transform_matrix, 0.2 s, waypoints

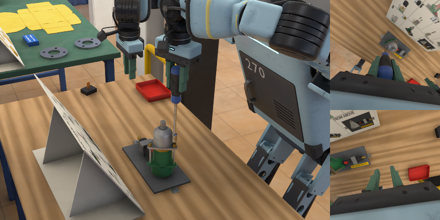R 434 -274 211, 0 0 -100, -1 -100 0, 30. L 432 36 316, 1 2 -100, 41 -91 -1, 29. Base. Camera 925 925 849, -39 -76 -51, -89 45 2
right matrix: 1.000 -0.007 0.000 0.434 -0.007 -1.000 -0.002 -0.274 0.000 0.002 -1.000 0.211; gripper: 0.030
left matrix: 0.913 0.408 0.009 0.432 0.408 -0.913 0.016 0.036 0.014 -0.011 -1.000 0.316; gripper: 0.029
base: 0.000 0.000 0.000

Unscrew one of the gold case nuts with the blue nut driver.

right matrix: 1.000 -0.007 0.002 0.434 -0.007 -1.000 0.000 -0.274 0.002 0.000 -1.000 0.212
left matrix: 0.859 -0.511 0.021 0.432 -0.512 -0.859 0.003 0.036 0.016 -0.013 -1.000 0.316; gripper: 0.000
